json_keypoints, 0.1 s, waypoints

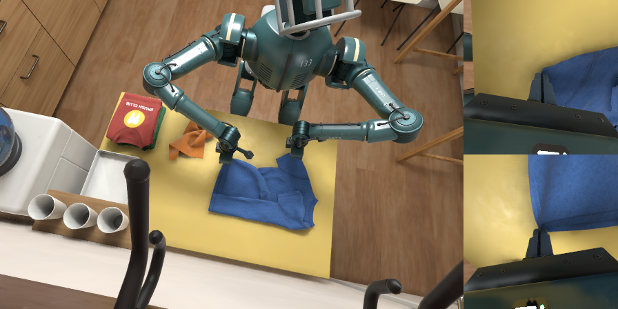R 412 -143 787, 0 0 -100, 100 1 0, 2. L 330 137 786, 0 18 -98, 100 0 0, 2. Base. Camera 750 -115 1796, -33 -1 -94, -20 98 6
{"right": {"points": [411.9, -142.4, 907.1, 401.2, -142.7, 787.0, 423.6, -142.5, 787.1]}, "left": {"points": [330.3, 114.6, 903.7, 341.3, 136.8, 785.8, 318.9, 136.7, 785.8]}, "base": [0.0, 0.0, 0.000]}

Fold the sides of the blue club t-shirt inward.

{"right": {"points": [396.4, -146.4, 907.9, 385.5, -146.7, 787.9, 408.2, -146.5, 788.0]}, "left": {"points": [308.9, 137.0, 904.9, 320.0, 158.1, 786.8, 298.3, 158.0, 786.7]}, "base": [0.1, 0.1, 0.000]}
